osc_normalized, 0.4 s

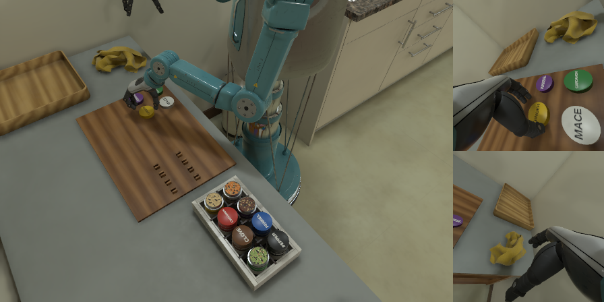R 429 -228 210, 0 0 -100, 100 0 0, 96, tips 15 -12 123, 21 106 124, 4 106 125. L 447 91 47, 0 0 -100, -96 27 0, 58, tips 16 -10 125, 21 -83 125, 4 -83 125. Base. Camera 266 938 841, -7 -61 -79, -99 12 0

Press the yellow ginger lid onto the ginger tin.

[0.000, 0.000, 0.000, 0.000, 0.000, 0.000, -1.00, 0.000, 0.000, 0.000, 0.000, 0.000, 0.000, 0.000, 0.000, 0.000, -0.007, 0.000, -0.110, 0.002, 0.013, -0.014, -0.21, 0.000, 0.000, 0.000, 0.000, 0.000, 0.000, 0.000, 0.000, 0.000, 0.000, 0.000, 0.000]
